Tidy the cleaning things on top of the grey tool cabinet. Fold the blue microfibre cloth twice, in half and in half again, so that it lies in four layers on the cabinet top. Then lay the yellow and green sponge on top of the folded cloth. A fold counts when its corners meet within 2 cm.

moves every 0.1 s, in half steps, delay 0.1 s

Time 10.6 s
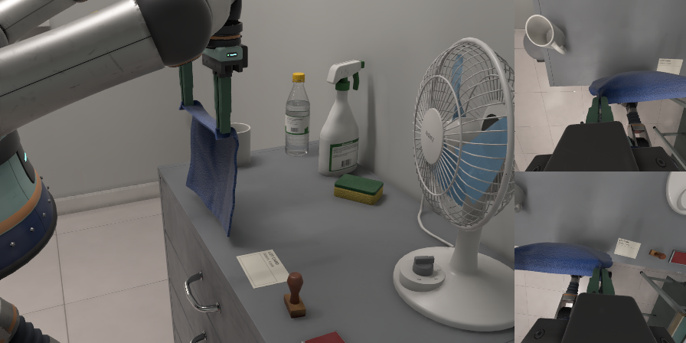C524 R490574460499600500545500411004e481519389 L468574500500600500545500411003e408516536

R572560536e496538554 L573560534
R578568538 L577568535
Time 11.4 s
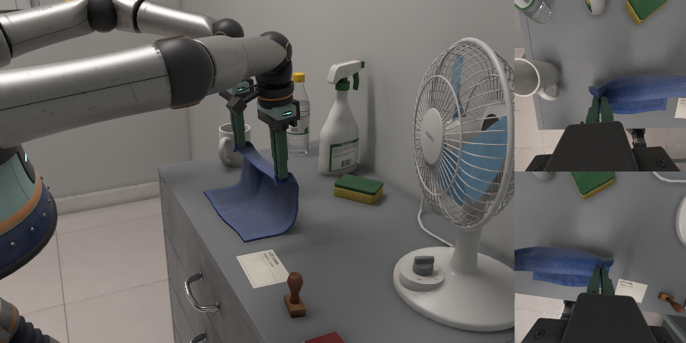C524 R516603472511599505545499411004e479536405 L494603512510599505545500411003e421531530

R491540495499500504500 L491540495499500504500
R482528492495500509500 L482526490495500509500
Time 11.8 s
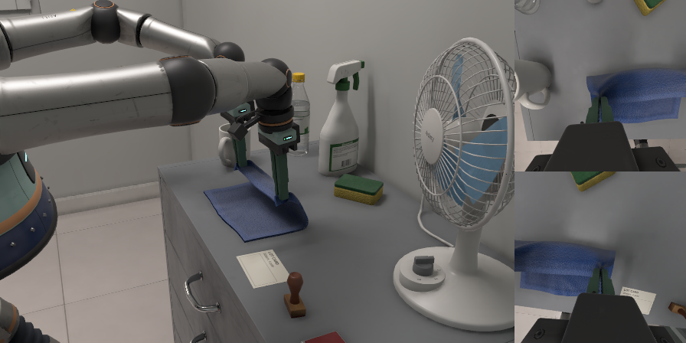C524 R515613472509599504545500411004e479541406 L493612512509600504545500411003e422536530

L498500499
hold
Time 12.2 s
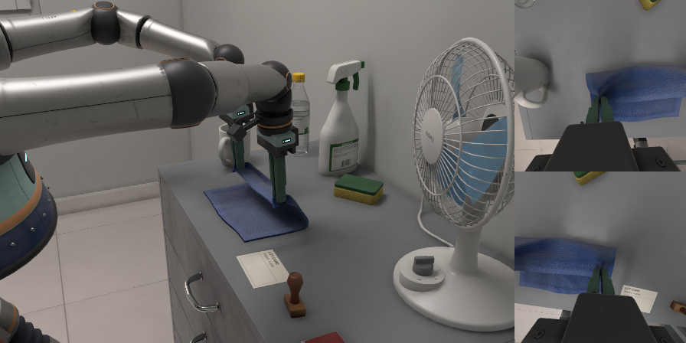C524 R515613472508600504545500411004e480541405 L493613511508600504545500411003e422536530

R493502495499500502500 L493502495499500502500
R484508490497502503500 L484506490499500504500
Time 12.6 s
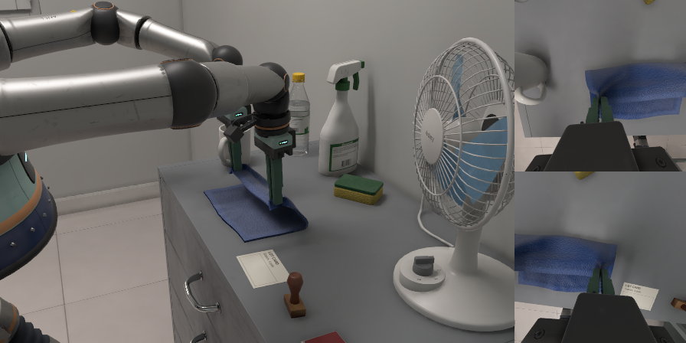C524 R512614470506600503545500411004e480541404 L490614510506600503545500411003e422537530

R458520475497502509500 L456522474495502509500e490498509
R460520475497502509500 L458522475495502507500
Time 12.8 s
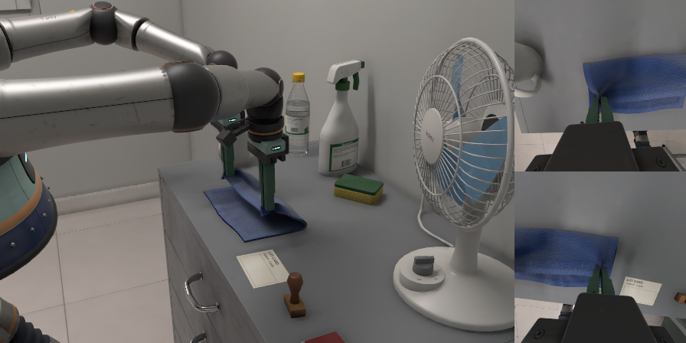C524 R508617468504600501544499410004e481542402 L485616507503600502545500410003e421537531

R465520479 L465522479498502506500
R472520484 L473520486
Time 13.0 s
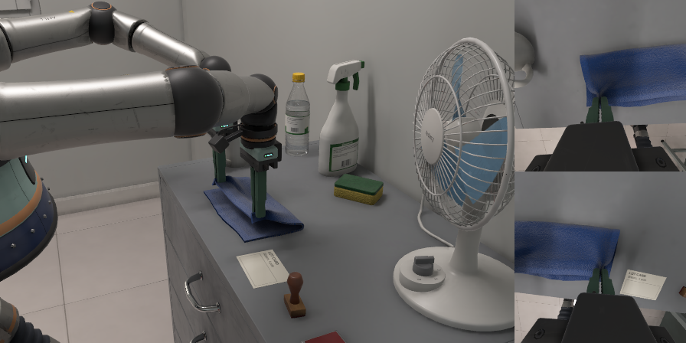C524 R504619465501600500543500410004e482542399 L481619504501600500544500410003e420537533

R481516489499500502500 L482516492
R489510494497500501530 L489512494500500500530
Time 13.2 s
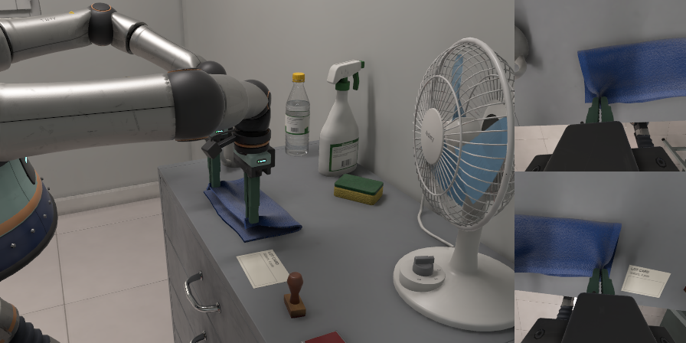C524 R501621463500600500544500410004e483543397 L478621503500600500544500410003e419538533

R494506498 L494506498
R498502499500500500500
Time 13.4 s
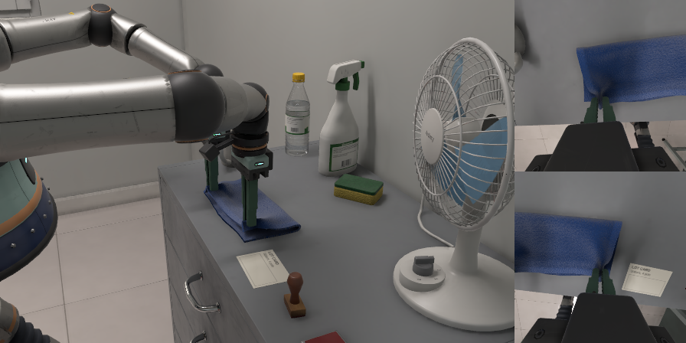C524 R500622463500600499543499410010e483543396 L477622503500600500544500410013e419538534

R500500500
hold
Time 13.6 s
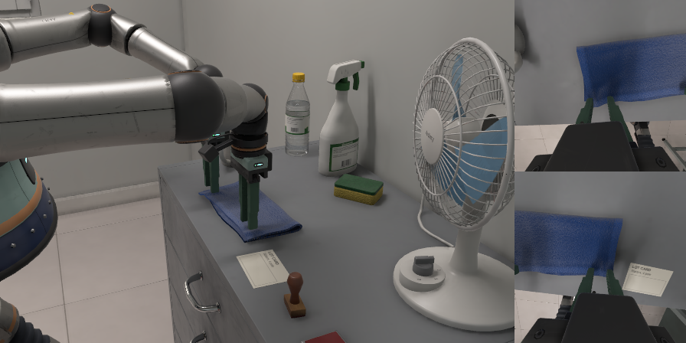C524 R500622463500600499543499410028e483543396 L477622503500600500544500410031e418538534

hold
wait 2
R500488500 L500490500
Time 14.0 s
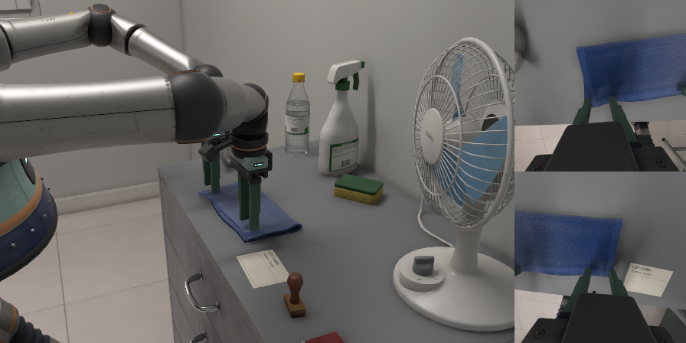C524 R500622463500600500543500410034e483543396 L477622503500600500544500410033e418538534

R499476496500500500540 L502480501
R496460482500500500540 L513470506503500492500
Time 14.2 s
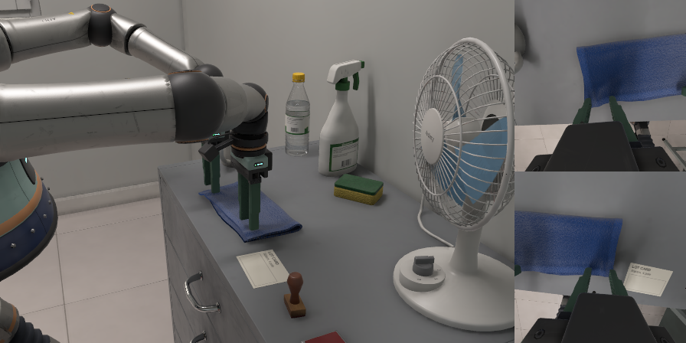C524 R500621463500600500543500410034e483543396 L477621503500600500544500410033e418538534

R493448466500500500540e509460461 L524466515508500482500
R489442445500502500534 L539476526514500471500
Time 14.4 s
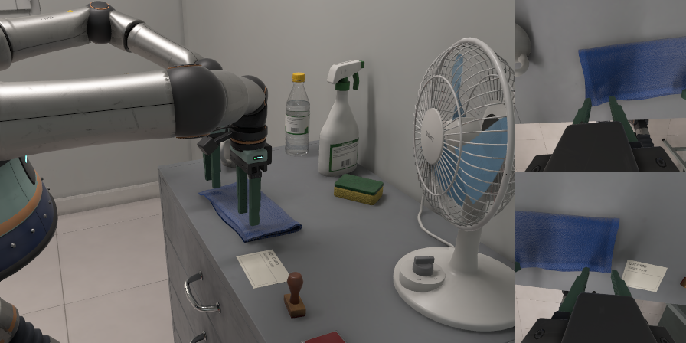C524 R499617461500600500543500410046e484540393 L478618503502600501544500410033e418536534

R485442427 L550492534516500465500
R485446416500502500500 L543510528514500471500
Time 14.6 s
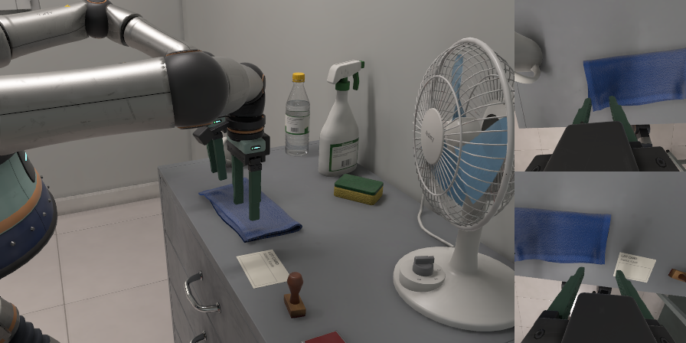C524 R498610456500600500543500410064e485535387 L482615506513599506544500410033e416534535

R485446416 L528522518509500480500
R483446416499502502500 L512526508
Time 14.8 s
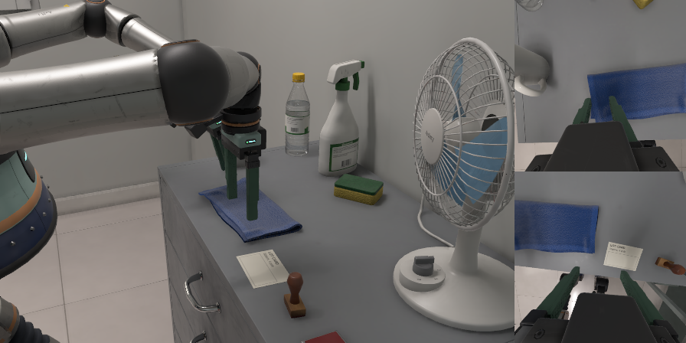C524 R497604447500600500542500409080e486531377 L487616509524596512543500410033e416534536

R483446414 L503522503
R483446414497502501500 L500512500
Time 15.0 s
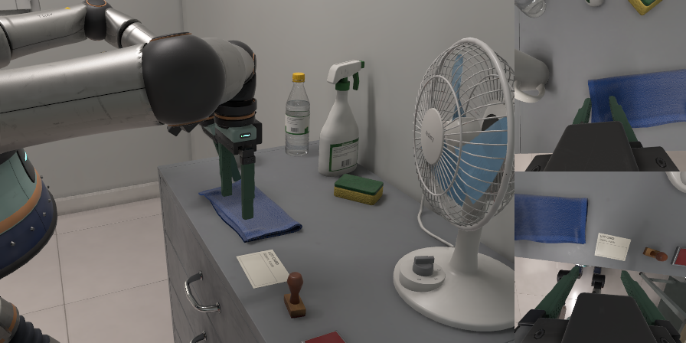C524 R495598438500600500542500409080e485528367 L489619510528595513543500410033e416536536

R483446416e473476419
R483446416500502500500e466476416
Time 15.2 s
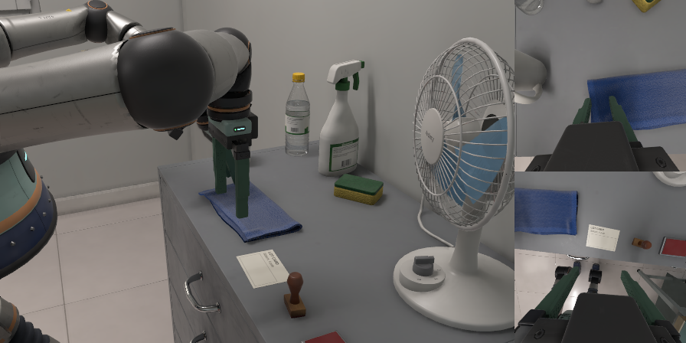C524 R493592428500600500541500409080e483525357 L489620510528595513543500410033e416536536

R485448416e464490420
R486448419e464496428 L500500500
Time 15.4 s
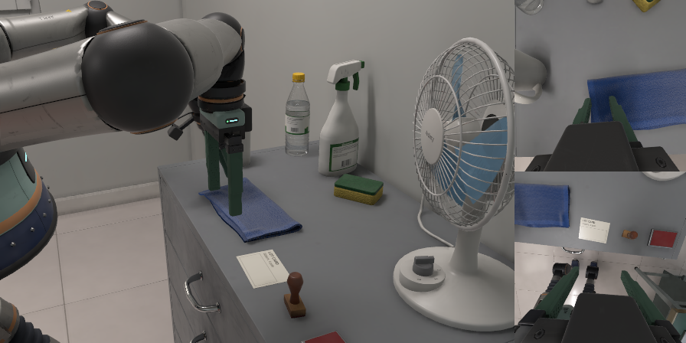C524 R491586419500600501540500408080e479523348 L489620510528595513543500410033e416537536

R485454427497502501500
R487464445
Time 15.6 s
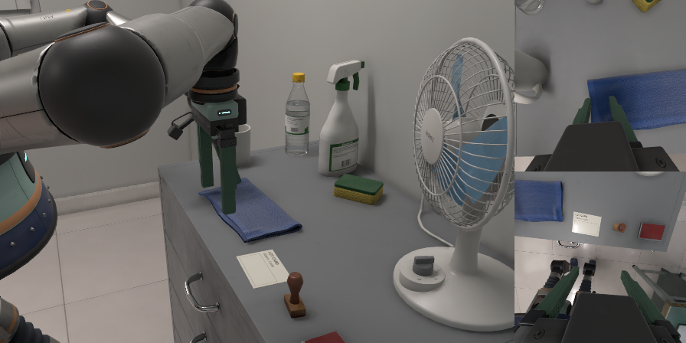C524 R490581410500600501540501408080e475523339 L489620510528595513543500410033e416537536

R494478464
R500490483
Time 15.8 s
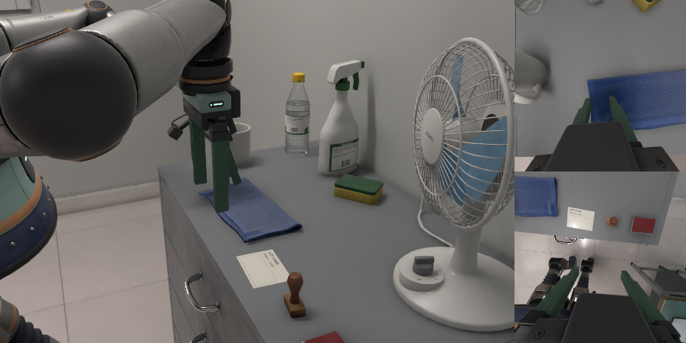C524 R488576403500600500539500408080e472523333 L489620510528595513543500410033e416537536

hold
R500500500
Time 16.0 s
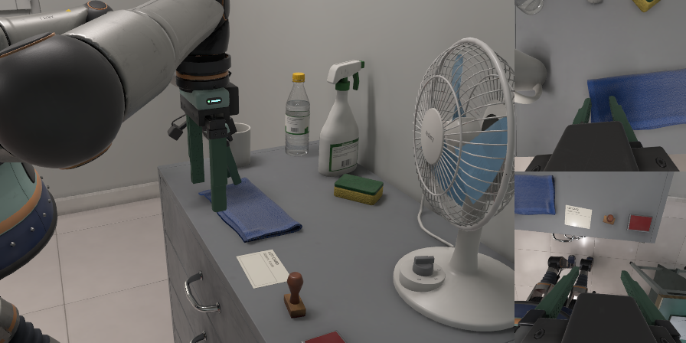C524 R488575401500600500539500408080e470523332 L489620510528595513543500410033e416537536

hold
L501500498
L501504496
